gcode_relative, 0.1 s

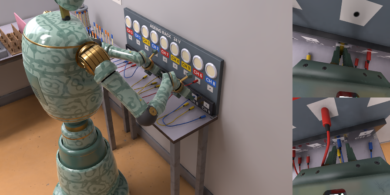R 544 -291 75, 64 -1 -77, -2 -100 0, 28. L 567 -3 59, 63 0 -78, -1 -100 -1, 11. Base. Camera -422 -1339 1149, 44 67 -60, 81 -58 -5

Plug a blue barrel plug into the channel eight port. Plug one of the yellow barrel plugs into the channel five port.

T1 G91 G1 X-11.0 Y-8.0 Z9.3
T2 G91 G1 X0.0 Y0.0 Z0.0 A0.0 B0.0 C0.0 S0.0
